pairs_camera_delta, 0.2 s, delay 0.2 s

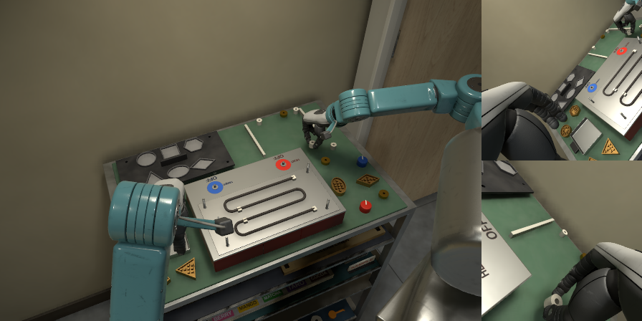R 209 -55 1127, 3 68 73, -56 -59 58, 5, tips 15 31 124, 16 58 126, 6 44 68. L -102 113 641, 3 68 74, 18 72 -67, 59, tips 15 -10 124, 21 -84 126, 4 -84 125. Base. Camera 1683, -3 -68 -73

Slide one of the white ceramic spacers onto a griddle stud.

R: position x=-41 y=+4 z=-78 rotation rx=-0.2 ry=-6.3 rz=-6.6 grip=-5 thumb thumb_x=+1 thumb_y=+10 thumb_z=-3 index index_x=+2 index_y=-10 index_z=-3 middle middle_x=+0 middle_y=+0 middle_z=-4 | L: position x=+0 y=+0 z=+0 grip=+1 thumb thumb_x=+0 thumb_y=+0 thumb_z=+0 index index_x=+0 index_y=+0 index_z=+0 middle middle_x=+0 middle_y=+0 middle_z=+0 | base forward=+0 left=+0 turn_left=+0.0
